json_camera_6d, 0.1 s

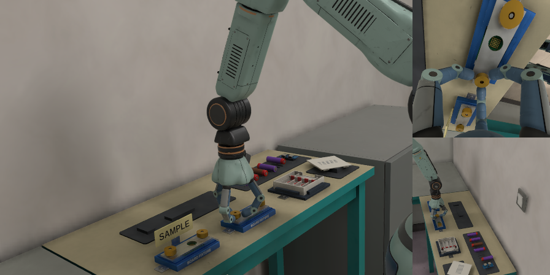R 67 185 1113, 7 97 25, 59 16 -79, 29, tips 0 -22 133, 20 11 132, -19 11 133. Base. Camera 485, -8 -97 -25
{"arm": {"position": [0.067, 0.185, 1.113], "rotation": [0.805, -0.202, 0.558, 0.589, 0.162, -0.792], "gripper": 0.029, "thumb": [0.000, -0.022, 0.133], "index": [0.020, 0.011, 0.132], "middle": [-0.019, 0.011, 0.133]}, "base": [0.000, 0.000, 0.000]}

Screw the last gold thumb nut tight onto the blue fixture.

{"arm": {"position": [0.068, 0.185, 1.113], "rotation": [0.814, -0.199, 0.546, 0.577, 0.165, -0.800], "gripper": 0.027, "thumb": [0.000, -0.020, 0.133], "index": [0.018, 0.010, 0.132], "middle": [-0.017, 0.010, 0.133]}, "base": [0.000, 0.000, 0.000]}
